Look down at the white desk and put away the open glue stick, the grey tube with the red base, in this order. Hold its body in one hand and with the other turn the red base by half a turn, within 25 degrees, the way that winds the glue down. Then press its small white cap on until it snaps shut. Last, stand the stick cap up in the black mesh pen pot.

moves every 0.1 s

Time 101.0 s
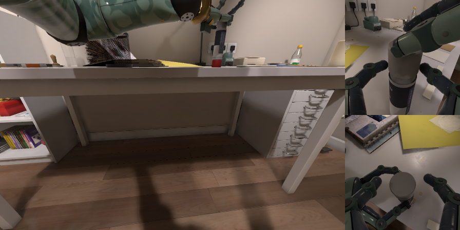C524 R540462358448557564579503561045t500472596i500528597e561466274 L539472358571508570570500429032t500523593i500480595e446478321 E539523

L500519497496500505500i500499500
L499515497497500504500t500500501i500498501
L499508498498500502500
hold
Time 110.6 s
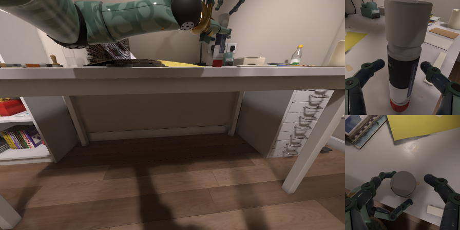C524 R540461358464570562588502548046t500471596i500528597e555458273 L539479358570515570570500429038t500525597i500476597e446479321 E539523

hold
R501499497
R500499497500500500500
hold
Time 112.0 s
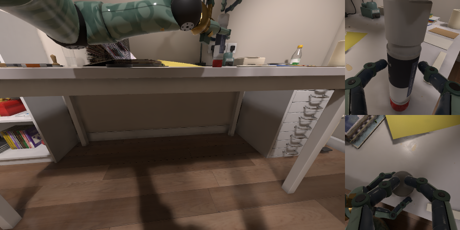C524 R540461358465571562588502547003t500492595i500506595e554457273 L539479358570515570570500429034t500523597i500478597e446480321 E539523

Rt500521487i500473479 Li500500501
Rt500505498i500492497 Li500501500
Rt500495503i500507504
Rt500494502i500508504
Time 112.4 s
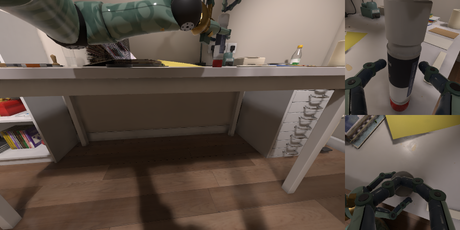C524 R540461358465571562588502547000t500494595i500503594e553457273 L539479358570515570570500429034t500523597i500478597e446480321 E539523

hold
Rt500498500
Ri500501500
Rt500501500
hold
R500501497
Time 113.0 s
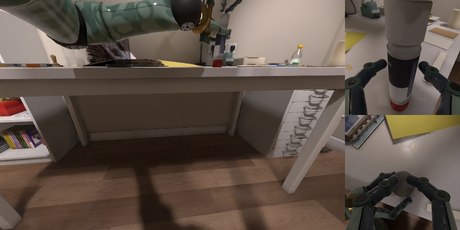C524 R540461358465571562588502547007t500491596i500509596e553457273 L539479358570515570570500429034t500523597i500478597e446480321 E539523

R500509499
R500517501
R500514500
R501511499t500501500i500498500
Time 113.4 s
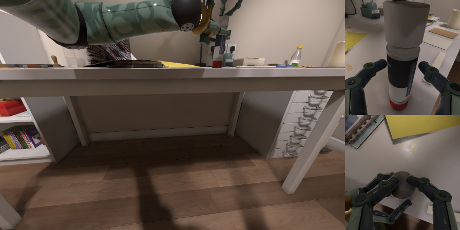C523 R540463359465569563588502547007t500491595i500509595e555460274 L539479358570515570570500429034t500523597i500478597e446480322 E539523

R501504498t500511496i500484493 L501500501
R500497496t500521487i500470479
R500495496t500528476i500465461
Rt500494503i500506503 Lt500499500
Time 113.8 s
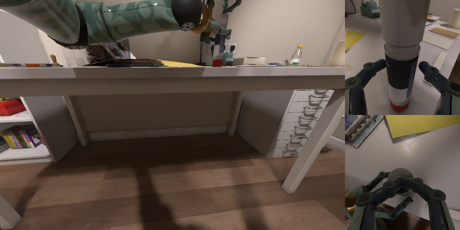C524 R540462358465571562588503547000t500497594i500501592e555458273 L539479358570515570570500429034t500523597i500478597e446480321 E539523

R499505498
R499514501i500507504
R500512501
R501511500t500497502i500503502
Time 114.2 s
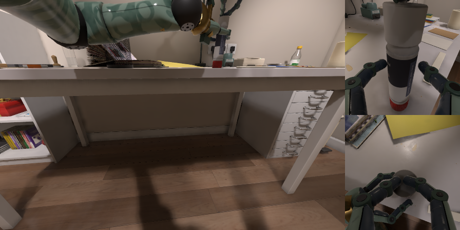C523 R540463359465569563588502547002t500493595i500506595e555460274 L539479358570515570570500429034t500523597i500478597e446480322 E539523

R502504498t500497502i500504502
R502496497t500496503i500505503
R501494497i500506503
R499496496t500497502
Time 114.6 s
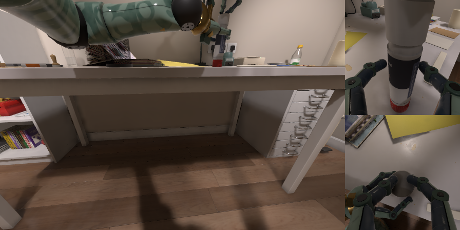C524 R540462358465571562588503547010t500489597i500510598e554458273 L539479358570515570570500429034t500523597i500478597e446480321 E539523

R499506498t500501500i500500499
R500515501t500502499e504508501 Le500500500
R500513500
R501513500i500498500
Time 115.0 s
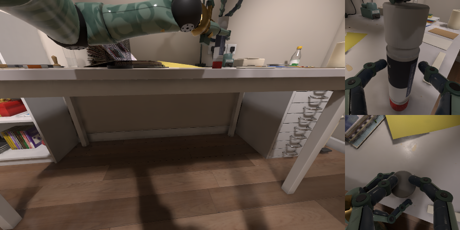C523 R540464359465569563588502547011t500490596i500511596e556460274 L539480358570515570570500429034t500523597i500478597e446480322 E539523

Ri500497500
Rt500502500i500496501
hold
Ri500495501
hold
R501513501t500503500i500495501
R501514501t500504499
Ri500495500
Rt500505499i500495500
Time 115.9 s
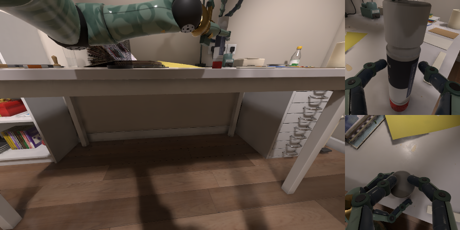C523 R540463359465569564588502547010t500488597i500510597e556460274 L539480358570515570570500429034t500523597i500478597e447480322 E539523

hold
Rt500506499i500494501
hold
Rt500507498i500494500
Ri500494500
Rt500508498
hold
Rt500509498
Rt500509497
Rt500509497
R500512501i500493499
R500502499t500510496i500492499
